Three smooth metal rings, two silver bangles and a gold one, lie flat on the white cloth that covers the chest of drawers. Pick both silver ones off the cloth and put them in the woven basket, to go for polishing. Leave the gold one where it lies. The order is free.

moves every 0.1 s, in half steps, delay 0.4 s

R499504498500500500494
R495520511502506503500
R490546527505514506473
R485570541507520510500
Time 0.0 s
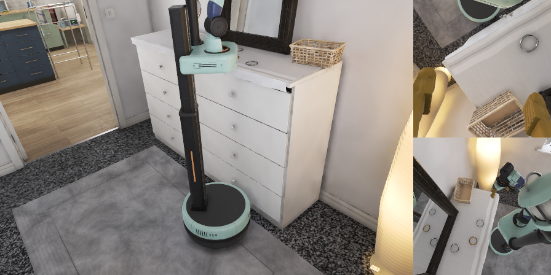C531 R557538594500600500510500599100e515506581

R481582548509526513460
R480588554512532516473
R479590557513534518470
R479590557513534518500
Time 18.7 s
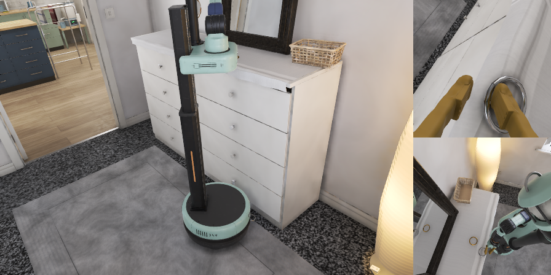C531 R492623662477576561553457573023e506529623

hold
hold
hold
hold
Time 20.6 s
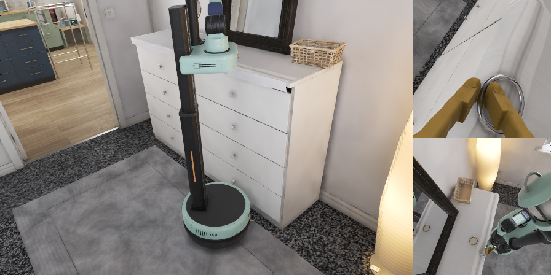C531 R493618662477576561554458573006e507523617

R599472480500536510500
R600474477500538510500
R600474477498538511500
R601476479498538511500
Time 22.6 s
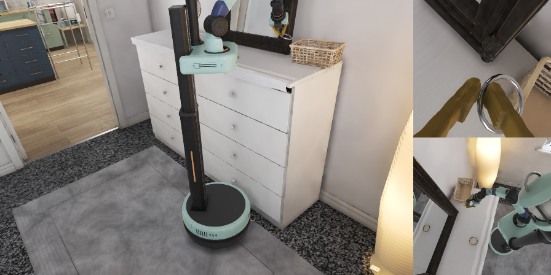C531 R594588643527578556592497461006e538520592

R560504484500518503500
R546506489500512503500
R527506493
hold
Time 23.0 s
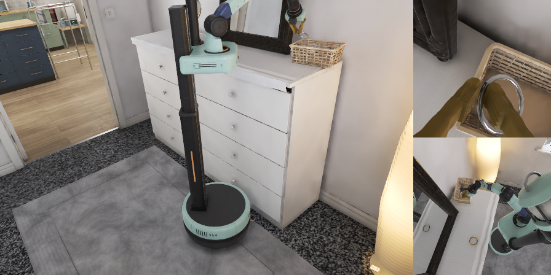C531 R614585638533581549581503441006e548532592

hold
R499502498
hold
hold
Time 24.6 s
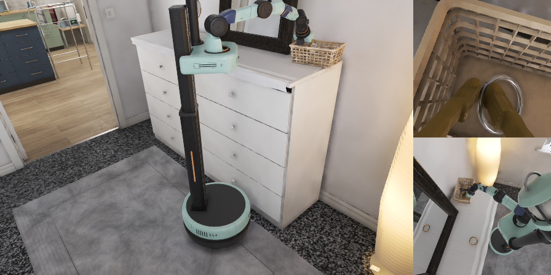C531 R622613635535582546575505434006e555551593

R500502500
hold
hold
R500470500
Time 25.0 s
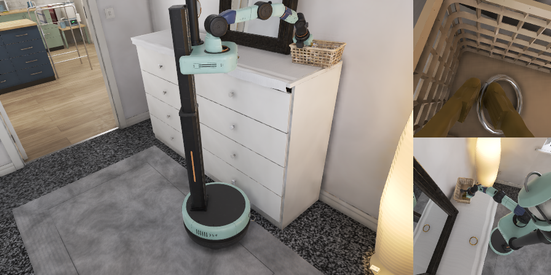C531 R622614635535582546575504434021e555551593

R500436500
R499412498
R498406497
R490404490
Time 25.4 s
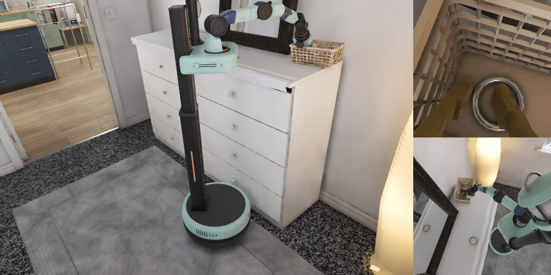C531 R622614635535582546575504434022e555550593

R482412479501498502500
R465444461503492500500
R449476443503488500500
R438496431503480500500
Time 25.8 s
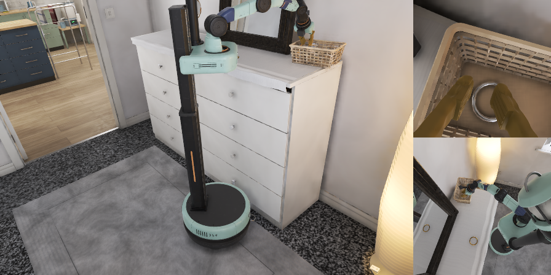C531 R622595635536581546575504434022e552540592

R432504426503472500500
R429510423504466499500
R426512422504460499500
R426512422504454499500
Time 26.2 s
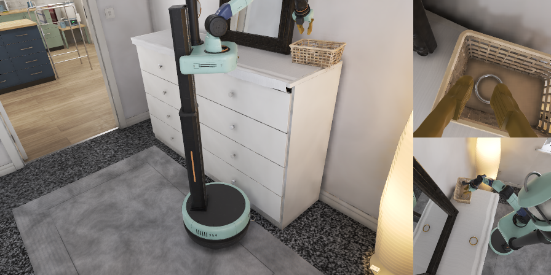C531 R614584626533581549579505439022e545525585

R426512422504450499500
R425512421506448501500
R424516422506446501500
R426522422504446499500
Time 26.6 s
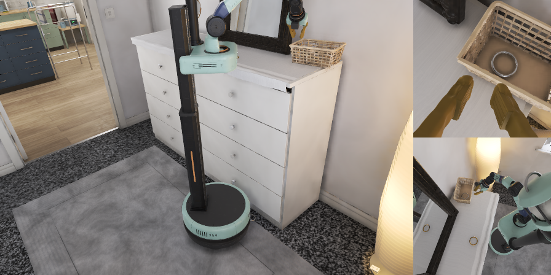C531 R599585610520578559592505461022e540519575

R426528422504446499500
R429534423506446501500
R430540424506448501500
R433546425504452499500
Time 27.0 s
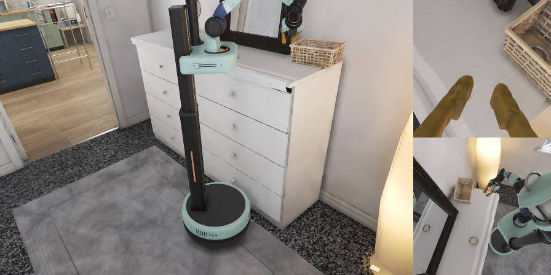C531 R583587594498575566600504497022e541521566

R434552427504456499500
R439562433503460500500
R447572440502466499500
R458584452502474499500
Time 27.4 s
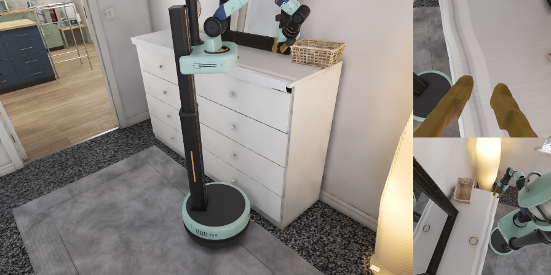C531 R569594578475572564594502534022e544528558

R470594465500482500500
R483604480498488501500
R493606490497494500500
R499598496
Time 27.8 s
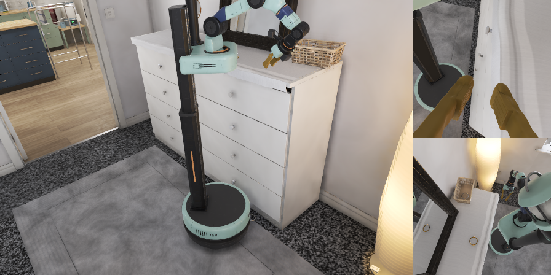C531 R557607565460571559583500556022e546537551

R502584499
R502558499
R502528499
hold
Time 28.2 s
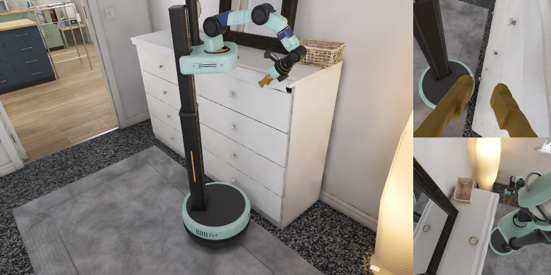C531 R553628561455570556578500562022e549554547

hold
hold
hold
hold
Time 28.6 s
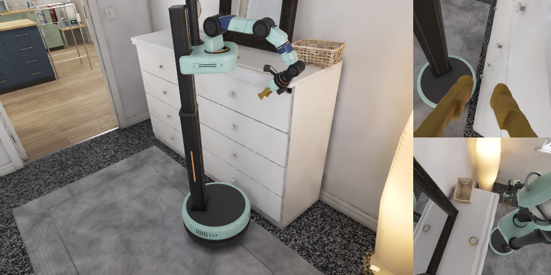C531 R553637561456570556578500562022e550560547

R502502499
hold
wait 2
R502504499
R502510499e500500500
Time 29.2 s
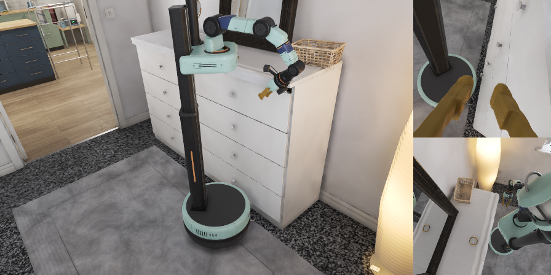C531 R554637561456571555578500562022e550560547

R500516500e502508499
R500522500e502514499
R502528499e500520500
R502536499e500526500
R500542500e500532500
R500546500e500536500
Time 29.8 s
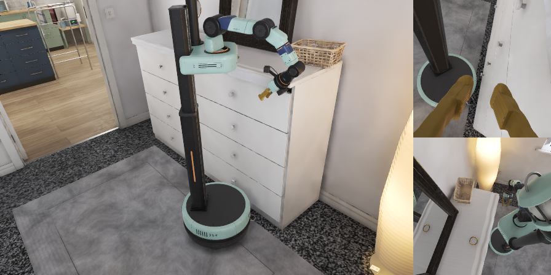C531 R554639561456571555578500562022e550563547

R502548499e500540500
R502544499e500534500
R500544500e502534499
R500546500e500538497
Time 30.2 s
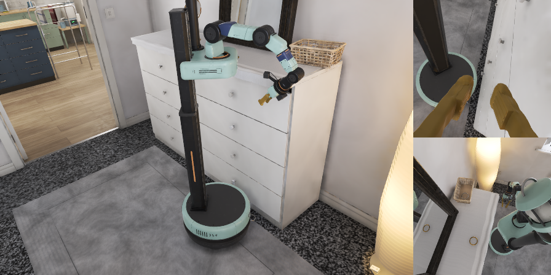C531 R554647561456571555578500562022e550571547

R502548499e500540500
R500550497e500540500
R499550498e500538500
R500548500e500538500
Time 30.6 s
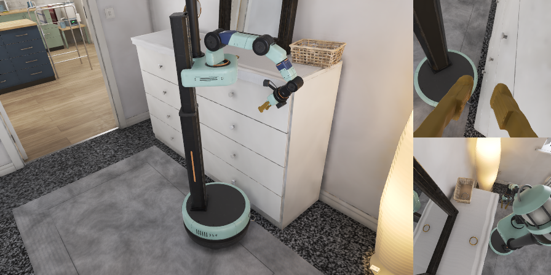C531 R554656561456571555578500562022e550580547

R502546499e500538500
R502546499e500538500
R500546500e500534500
R500546500e500538497
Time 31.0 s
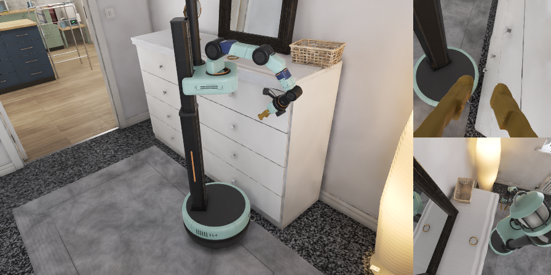C531 R553666561456571555578500562022e550590547

R502548499e500540500
R502544499e500534500
R500544500e502536499
R500548500e502538499
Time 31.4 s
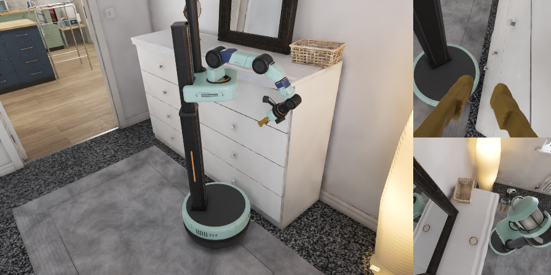C531 R554675561456571555578500562022e550600547

R500548500e502538499
R502548499e500538500
R502550499e500540500
R500552500e500542500
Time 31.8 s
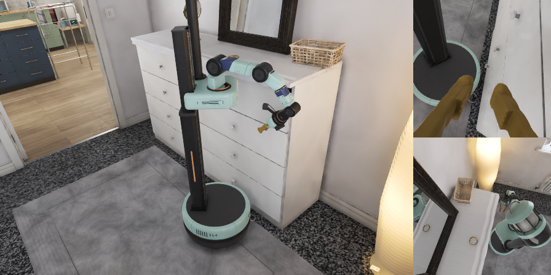C531 R554685561456571555578500562022e550609547

R500550500e500540500
R502546499e500538500
R502546499e500538500
R500540500e500532497
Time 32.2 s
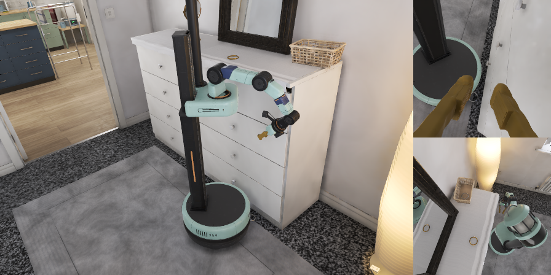C531 R554695561456571555578500562022e550619547

R500542500e500530500
R502544499e500534500
R502546499e500538500
R502542499e500534500
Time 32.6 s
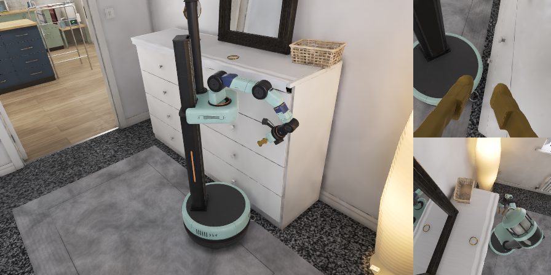C531 R554704561456571555578500562022e550628547

R500538500e500530497
R500542500e500530500
R500548500e500540497
R502548499e500540500
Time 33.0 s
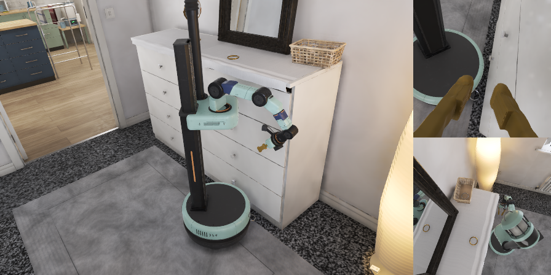C531 R554713561456571555578500562022e550637547

R502544499e500534500
R500546500e500534500
R500548500e500538500
R502544499e500536500
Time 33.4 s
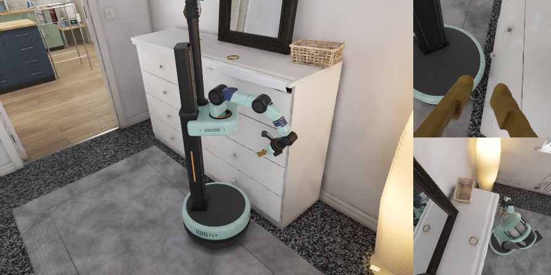C531 R554722561456571555578500562022e550646547

R502538499e500530500
R500532500e502522499
R500526500e500516500
R500518500e502512499
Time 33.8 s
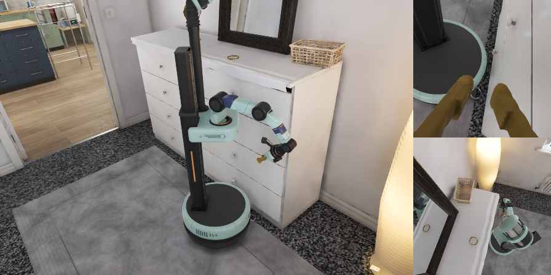C531 R554731561456571555578500562022e550655547

R500512500
hold
hold
hold
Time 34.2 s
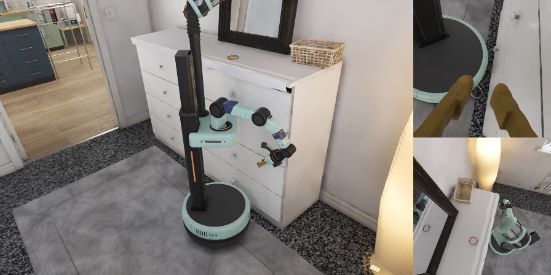C531 R554736561456571555578500562022e550660547

hold
R502506499
R502512499e500504500
R502518499e500510500
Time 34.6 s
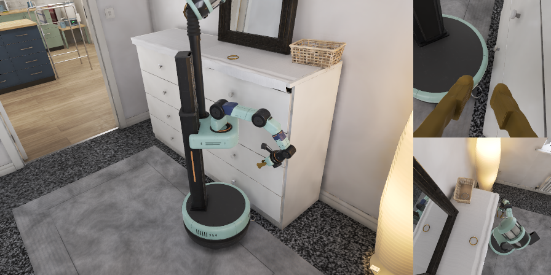C531 R554737561456571555578500562022e550660547

R500524500e500516500
R500532500e500522497
R500538500e500528500
R502544499e500536500
R502550499e500542500
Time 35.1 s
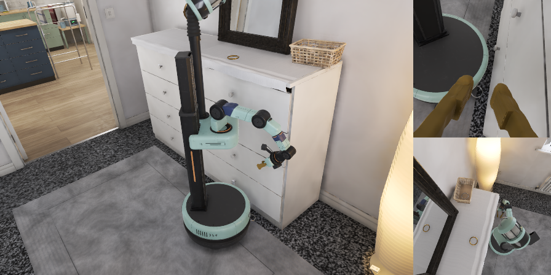C531 R554739561456571555578500562022e550663547

R500550500e502540499
R500550500e500538500
R502548499e500538500
R502548499e500538500
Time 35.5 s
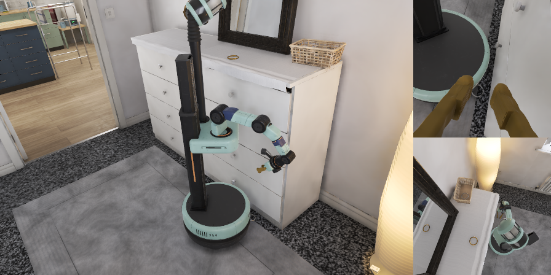C531 R554748561456571555578500562022e550672547

R502548499e500538500
R500550500e500540500
R500550500e500540500
R500548500e500538500
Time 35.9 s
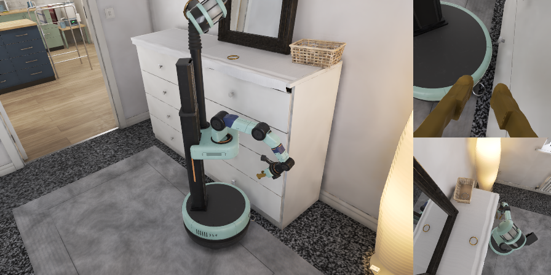C531 R554758561456571555578500562022e550682547

R502544499e500534500
R502546499e500536500
R502548499e500540500
R500550500e500540500
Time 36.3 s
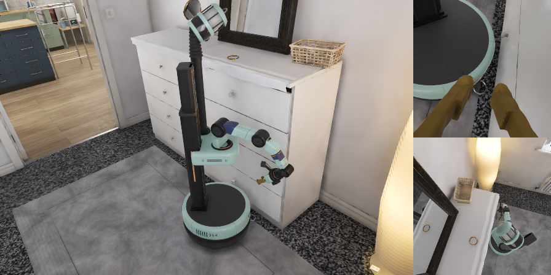C531 R554768561456571555578500562022e550692547

R500548500e500538500
R500544500e502534499
R502546499e500536500
R502550499e500540500
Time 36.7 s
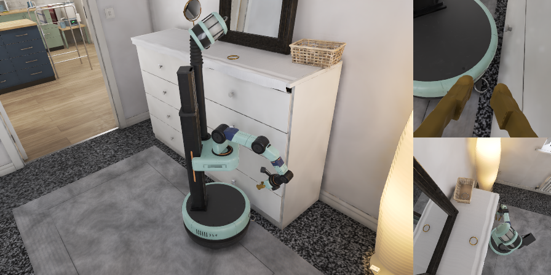C531 R554777561456571555578500562022e550701547

R500552500e499542498
R500548500e500538500
R502544499e500534500
R502546499e500536500
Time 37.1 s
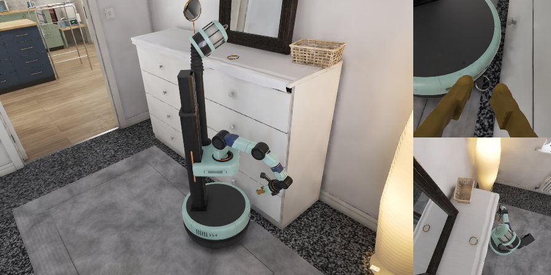C531 R554786561456571555578500562022e550711547

R500548500e500538500
R500546500e500536500
R502542499e500534500
R502542499e499532498
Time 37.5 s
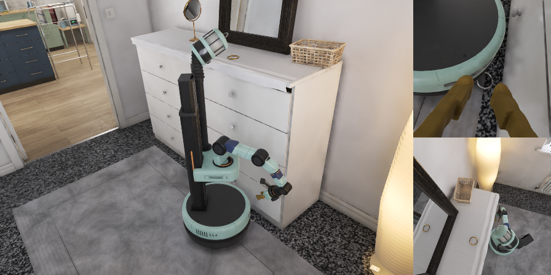C531 R554796561456571555578500562022e550720547

R500544500e500536497
R500546500e500536500
R502546499e500536500
R502544499e500534500
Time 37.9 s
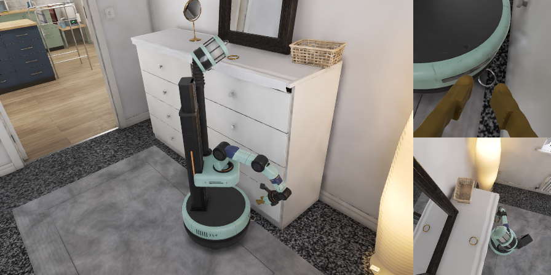C531 R554805561456571555578500562022e550729547

R500548500e500538500
R500546500e500536500
R500542500e502532499
R502542499e500532500
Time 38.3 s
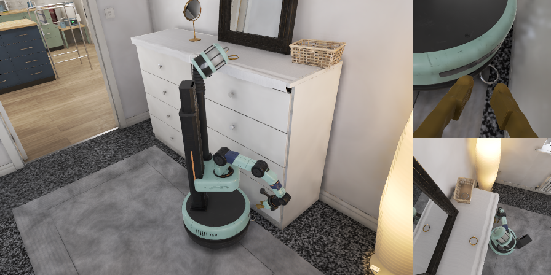C531 R554814561456571555578500562022e550738547

R502546499e500536500
R502548499e500540500
R500546500e500536500
R500540500e500530497
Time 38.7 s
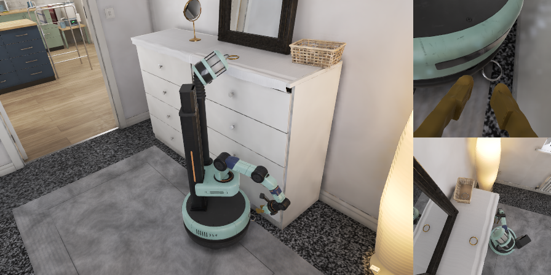C531 R554823561456571555578500562022e550747547

R500534500e502526499
R502528499e500520500
R502520499e500512500
R500514500e499506498
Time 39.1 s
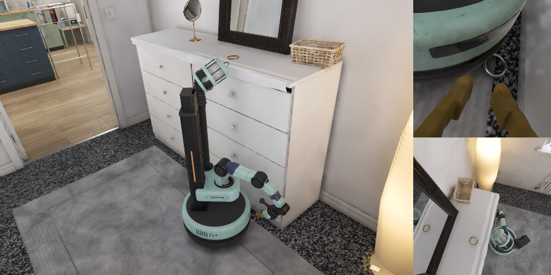C531 R554832561456571555578500562022e550756547

hold
hold
hold
hold
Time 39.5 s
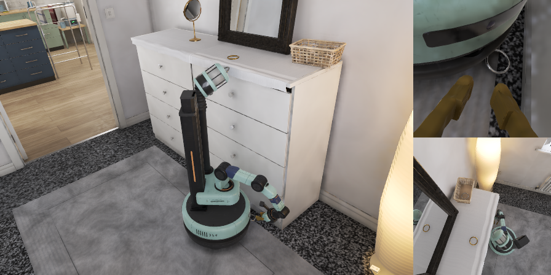C531 R554837561456571555578500562022e550760547

R502506499
R502516499e500506500
R500530500e502522499
R500546500e500536500
R500554500e500544500
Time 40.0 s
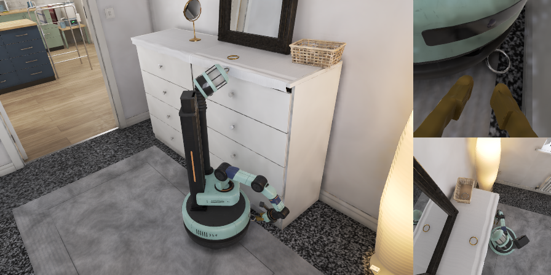C531 R554837561456571555578500562022e550760547

R502552499e500544500
R502542499e500532500
R500532500e502522499
R500520500e500510500
